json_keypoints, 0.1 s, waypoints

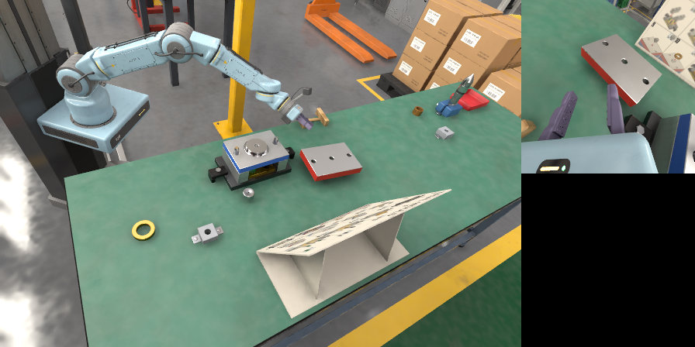R 889 85 107, 90 -25 -36, -7 -89 45, 47. Camera 855 -786 765, -8 66 -74, 96 26 13
{"arm": {"points": [780.7, 115.1, 149.4, 891.0, 114.9, 91.5, 886.2, 55.0, 121.6]}}

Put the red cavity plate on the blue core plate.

{"arm": {"points": [787.3, 97.9, 146.8, 897.2, 100.1, 88.0, 890.8, 37.2, 113.0]}}
